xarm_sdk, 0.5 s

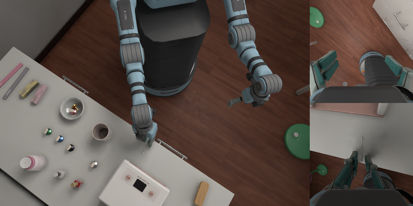R 627 -223 22, 28 1 -96, -55 -82 -17, 20. L 551 212 37, 0 0 -100, 0 -100 0, 120. Camera 730 -217 1007, -25 5 -97, 20 98 0
right.set_servo_cartesian([626.5, -223.3, 22.3, -169.9, -12.8, -36.4])
right.set_gripper_position(144)
left.set_servo_cartesian([551.4, 212.1, 37.5, 179.9, 0.0, 0.1])
left.set_gripper_position(850)

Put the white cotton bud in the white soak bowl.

right.set_servo_cartesian([626.7, -223.3, 18.2, -169.5, -12.5, -36.5])
right.set_gripper_position(0)
left.set_servo_cartesian([551.7, 211.9, 37.2, 180.0, 0.0, 0.1])
